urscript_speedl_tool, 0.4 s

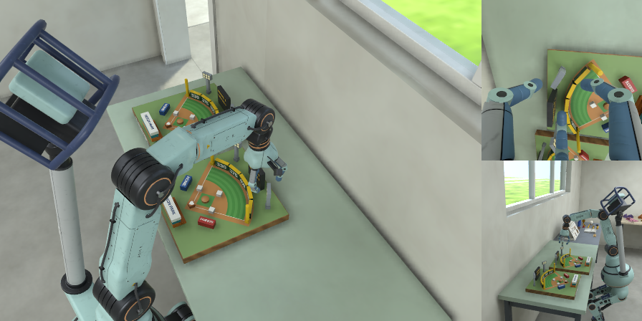R 59 986 829, 11 99 2, -99 11 0, 68, tips 0 -43 147, 36 21 147, -36 21 147. Base. Camera 1154, -1 74 68, 100 1 0

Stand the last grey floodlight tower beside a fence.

speedl(in_tool([-0.099, 0.139, -0.205, -0.13, 0.01, -0.36]), a=5)
rq_move(123)
set_thumb([0.000, 0.000, 0.000])
set_index([0.000, 0.000, 0.000])
set_middle([0.000, 0.000, 0.000])
set_base([0.000, 0.000, 0.000])
